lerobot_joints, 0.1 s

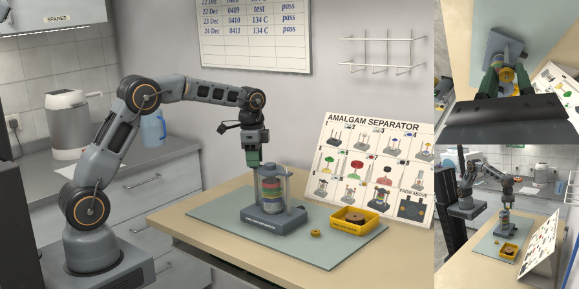R joints 15 29 79 0 72 43, 560 -132 197, 0 0 -100, 85 53 0, 35. Torso joints 536. Base. Camera -457 -1121 690, 63 72 -29, 73 -68 -9
{"j1.pos": 14.8, "j2.pos": 29.5, "j3.pos": 78.6, "j4.pos": -0.1, "j5.pos": 71.7, "j6.pos": 43.0, "grip.pos": 37, "t1.pos": 536.2, "forward.pos": 0.0, "left.pos": 0.0, "turn_left.pos": 0.0}

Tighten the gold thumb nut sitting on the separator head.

{"j1.pos": 14.8, "j2.pos": 29.5, "j3.pos": 78.6, "j4.pos": 0.0, "j5.pos": 71.7, "j6.pos": 13.5, "grip.pos": 37, "t1.pos": 536.2, "forward.pos": 0.0, "left.pos": 0.0, "turn_left.pos": 0.0}
